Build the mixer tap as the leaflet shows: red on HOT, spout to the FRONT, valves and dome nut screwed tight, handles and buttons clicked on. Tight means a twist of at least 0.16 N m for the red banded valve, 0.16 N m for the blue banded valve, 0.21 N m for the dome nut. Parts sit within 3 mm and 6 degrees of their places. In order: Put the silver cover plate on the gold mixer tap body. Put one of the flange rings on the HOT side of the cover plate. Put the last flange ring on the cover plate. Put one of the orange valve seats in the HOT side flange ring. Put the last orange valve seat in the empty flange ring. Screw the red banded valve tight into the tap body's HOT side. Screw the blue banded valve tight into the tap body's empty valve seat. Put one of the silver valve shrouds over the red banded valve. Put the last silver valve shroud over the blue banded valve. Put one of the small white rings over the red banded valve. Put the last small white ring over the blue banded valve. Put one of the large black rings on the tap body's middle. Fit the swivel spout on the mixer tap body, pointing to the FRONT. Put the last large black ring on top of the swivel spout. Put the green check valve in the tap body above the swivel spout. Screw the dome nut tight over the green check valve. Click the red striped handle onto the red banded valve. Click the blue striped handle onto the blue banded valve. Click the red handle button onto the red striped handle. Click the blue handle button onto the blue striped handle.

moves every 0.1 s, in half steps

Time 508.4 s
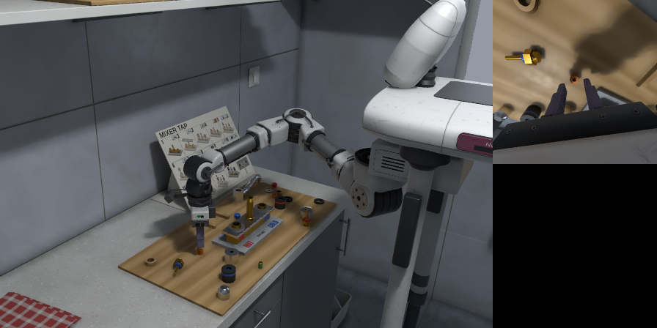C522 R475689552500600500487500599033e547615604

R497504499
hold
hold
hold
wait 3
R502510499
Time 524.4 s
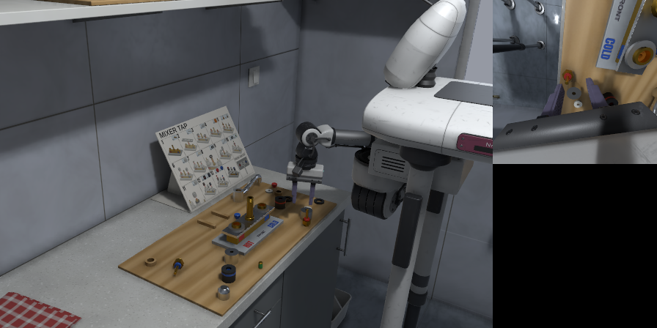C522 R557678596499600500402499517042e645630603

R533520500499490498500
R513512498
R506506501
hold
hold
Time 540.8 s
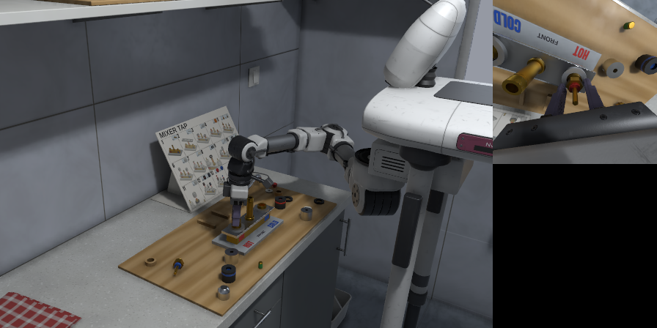C522 R501679566492600499505499400029e578631618

R501500502500500500500
hold
R500500500500508500500
R500500500497548499500
R500500500492594498500
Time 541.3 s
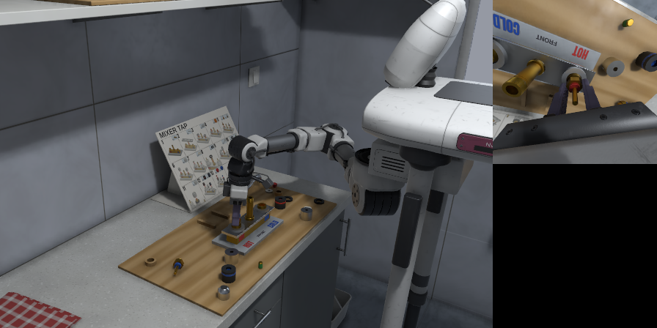C522 R501679566492600499493498400028e578630618

R500500500490618499500e506494501
R500502500490622499500
R501502497490624499500
R499502496488624500500
R498502497488624500500
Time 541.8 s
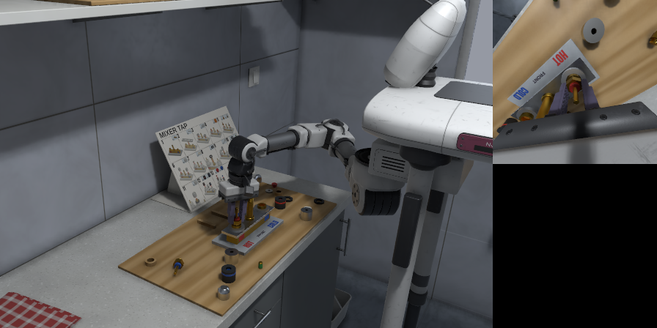C522 R501679566493600501409494458026e579626618

R497502495487624502500
R497500495487624502500
R494500494488624503500e504494499
R494500494489624502500
R492500496491622504500
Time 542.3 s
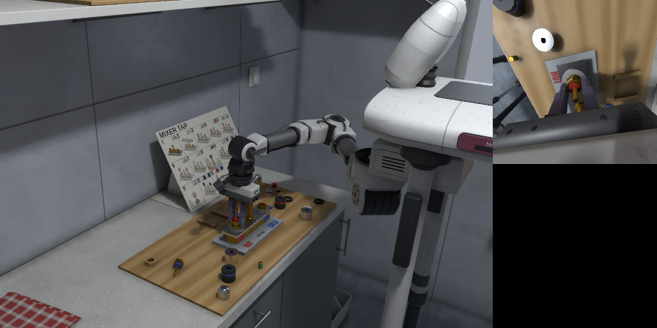C522 R502679566494600499421496562026e579622617

R492500496491622504500
R491500497489624502500
R491500497489624502500
R489500498489624502500e503484498
R490500499489624502500e502484496
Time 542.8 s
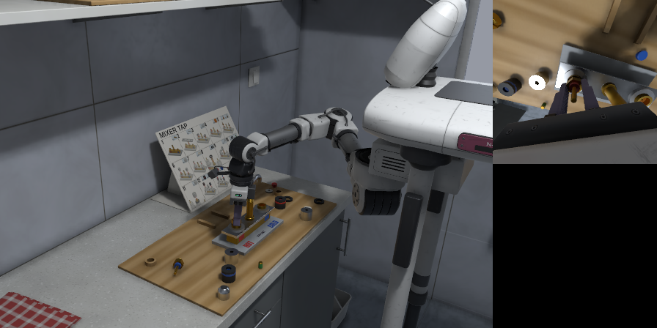C522 R502679566494600499518502598025e580616616

R490500499489624502500e502482496
R491500501489624502500e504480495
R491502501489624502500e503478493
R491502501489624502500e506476494
R492502503492624503500e504474492
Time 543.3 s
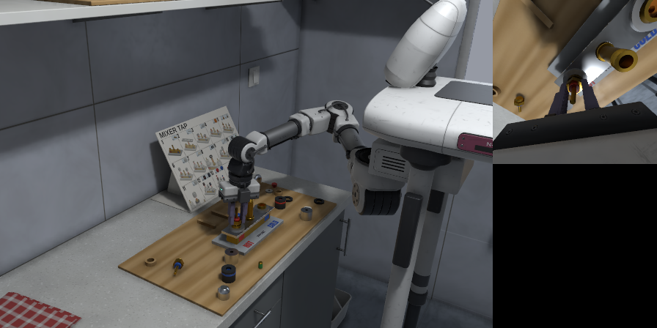C522 R502679565494600499595506530026e580610615

R492502503491624501500
R495502503491616501500
R495502503495576503500
R497502502498532504500
hold
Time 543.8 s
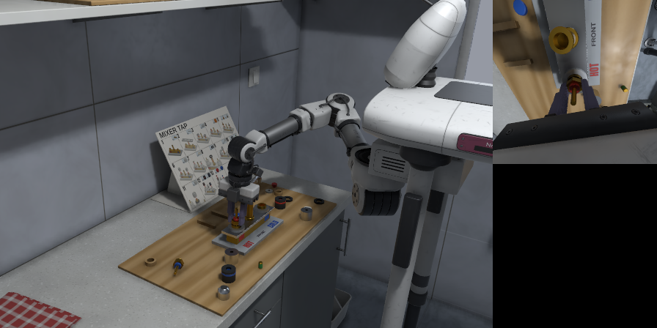C522 R501679565493600499589505454026e580604613

hold
R497502502501498502510
hold
hold
R498500501499500503500
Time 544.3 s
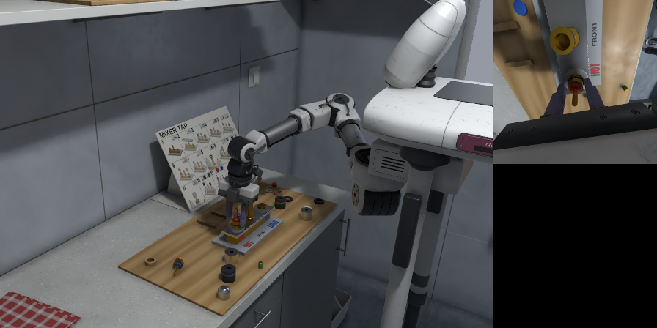C522 R501680566493600499589506454035e580604613

R500498500501492502500
R500500500504452502500
R500500500507406503500
R500500500508382502500
R500500500510378501500
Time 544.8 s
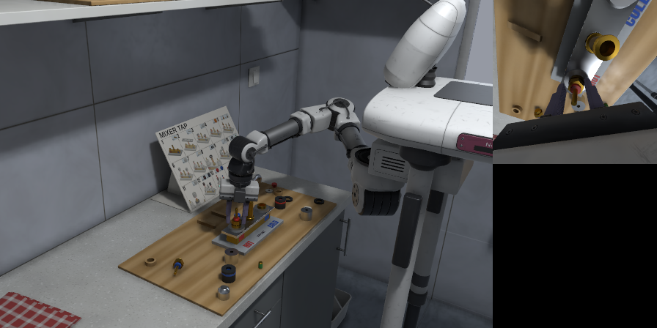C522 R501679566492600499598508517035e581608614

R498500501508376502500
R500500500508376502500e497536509
R500500500508376502500
R500500500509376503500
R500500500509376503500
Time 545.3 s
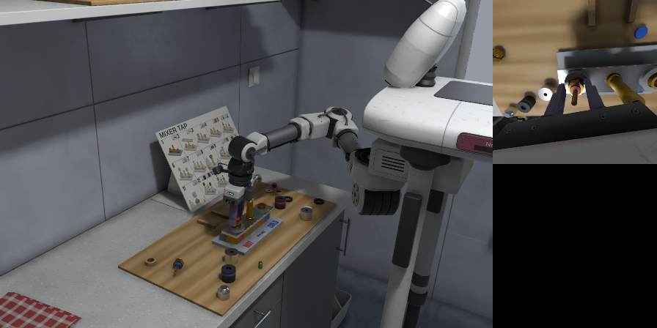C522 R501679566492600498530504595035e580616616

R500500500508378502500
R500500500510378501500
R500502500510376501500
R500500500509376503500
R500500500508376502500
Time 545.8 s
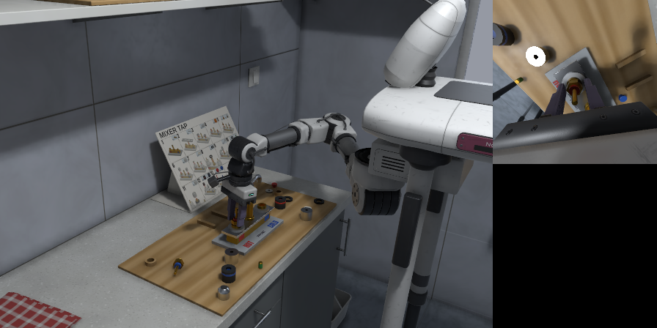C522 R501679566492600498430495571035e580621617

R500500500508376502500
R500500500510376501500
R500500500508378502500
R500500500508378502500
R498500501508376502500
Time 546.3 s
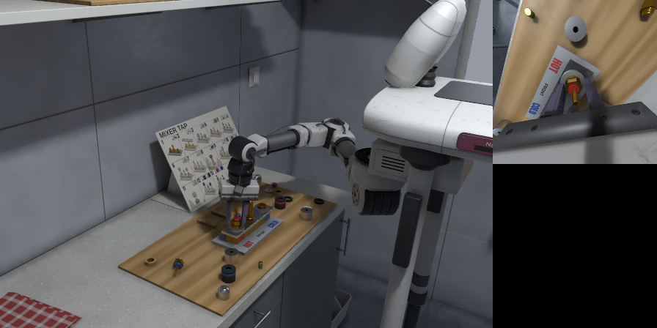C522 R501679566492600498405492471035e579626618

R498500501509376503500
R500500500509376503500e498522501
R501500502510376501500
R500500500510376501500
R500500500508386502465
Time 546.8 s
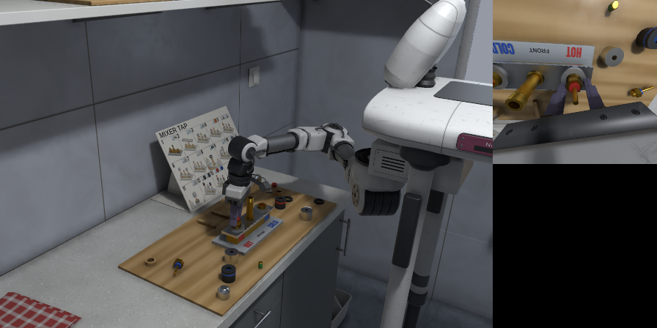C522 R501679566492600498482497402035e578630618

R500500500506426501500
R500500500503470501500
hold
hold
R500500500500500500500
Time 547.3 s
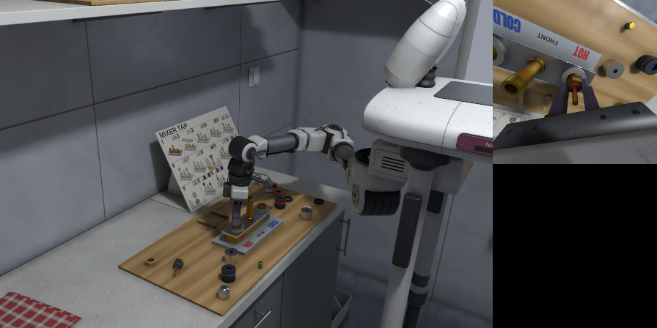C522 R501679566492600499505499400025e578631618

R500500500500508500500
R500500500497548499500
R500500500492592498500
R500500500490618499500
R502500499487622499500e504494499
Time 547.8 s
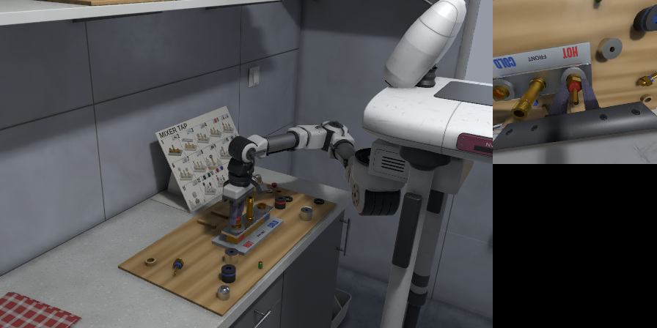C522 R501679566492600500444496417025e578628618

R501500497487624499500
R499500496486624500500
R499500496487624502500
R497500495487624502500
R497500495489624502500e506496501
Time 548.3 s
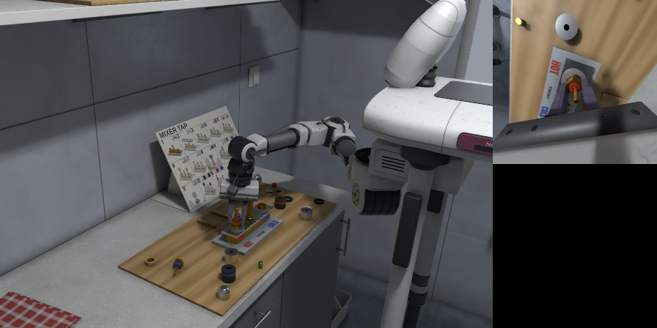C522 R502679566494600500401494512026e579624618

R494500494489624502500
R494500494489622502500
R492500496489624505500
R492500496491624504500
R491500497489624502500
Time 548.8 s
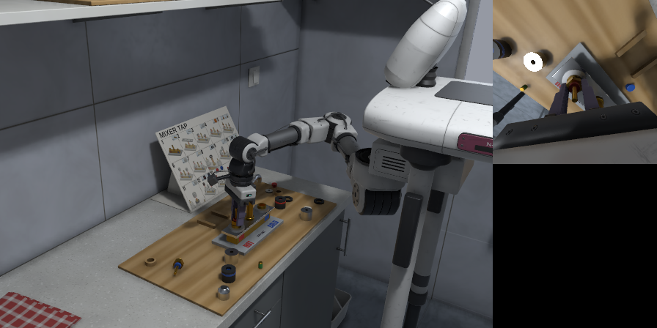C522 R502680566493600500464498593025e580620617

R491500497489624502500
R489500498489624502500
R490500499489624502500e502484496
R490500499489624502500e502484496
R491500501489624502500e504480495
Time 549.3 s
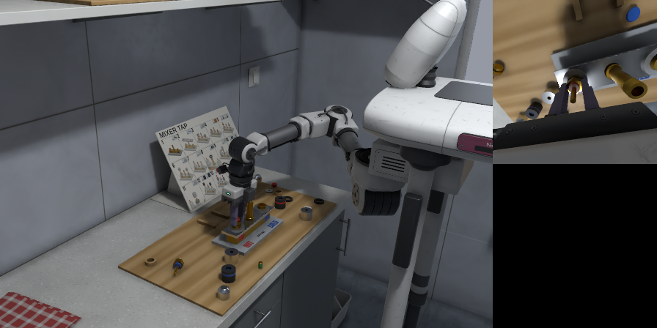C522 R502680565494600499566505575026e580614616

R491500501489624502500e504480495
R491500501489624502500e504480495
R492502503491624504500e504476492
R492502503492624503500e504474492
R495502503491616501500
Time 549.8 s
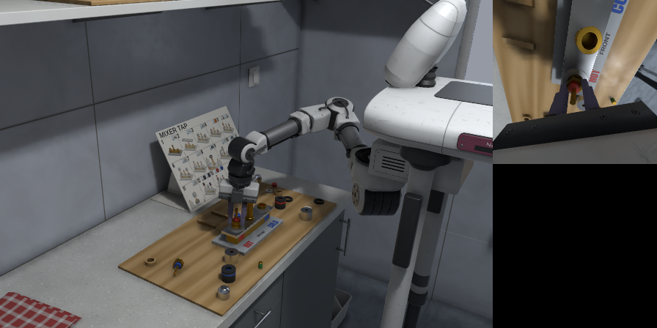C522 R501680565493600499597506476026e580608614

R495502503494576502500
hold
R497502502499506503500
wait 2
R497500502499498503510
hold
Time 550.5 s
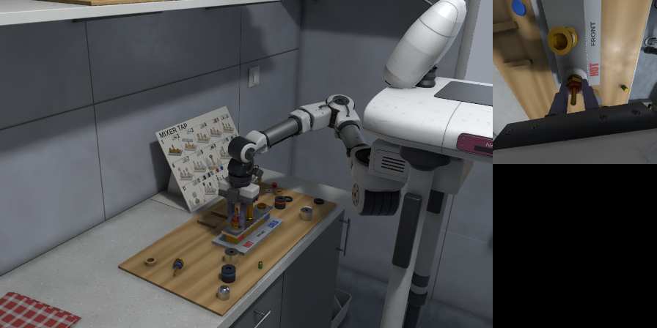C522 R501680565493600498589505454025e580605613

hold
hold
hold
R498502501501500502500
R500500500501492502500
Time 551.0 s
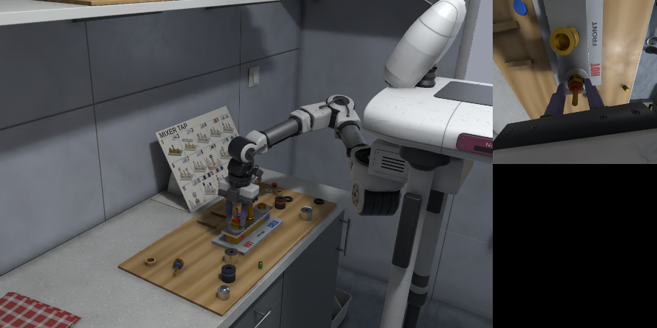C522 R501680566492600499589506454035e581606613

R500500500503456501500
R500500500506416501500
R500500500508394502500
R500500500508390502500
R498500501508390502500
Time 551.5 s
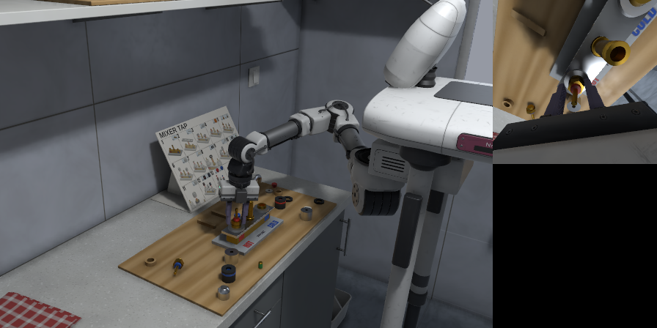C522 R501680566492600499598508520035e580610615

R498500501508388502500
R500500500508388502500
R500500500508388502500
R500500500508390502500
R500500500508390502500
